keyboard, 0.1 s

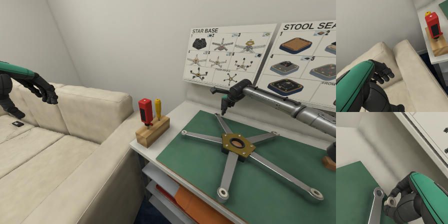R 325 356 560, 5 100 5, 26 -6 96, 5, tips 16 32 124, 16 58 125, 7 45 63, -10 43 56, -22 42 51. L -364 154 271, 0 100 -1, -20 -1 -98, 62, tips 15 -8 124, 21 -85 126, 4 -85 125, -12 -86 122, -27 -88 109. Base. Head 0 20. Camera 437, 0 54 84, 100 0 0

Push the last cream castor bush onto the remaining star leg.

R> a5 f4 w8 x5 L> x1
